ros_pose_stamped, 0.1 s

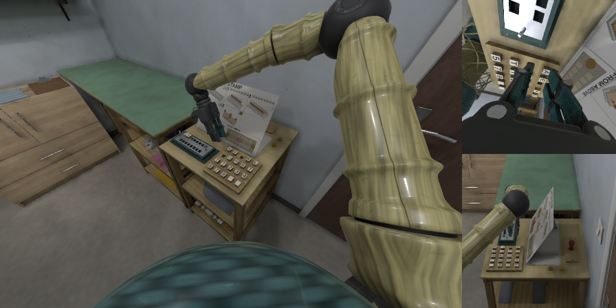R 697 6 109, -27 -31 -91, 74 -67 1, 29. Head -5 46. Camera 131 -7 563, 70 -6 -71, -8 -100 0
pose: {position: {x: 0.6972, y: 0.0059, z: 0.1092}, orientation: {x: 0.893, y: 0.396, z: -0.192, w: 0.091}}
gripper: {position: 0.0292}
head: {pan: -0.083, tilt: 0.795}

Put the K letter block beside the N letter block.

pose: {position: {x: 0.6674, y: -0.0401, z: 0.1087}, orientation: {x: 0.893, y: 0.395, z: -0.196, w: 0.090}}
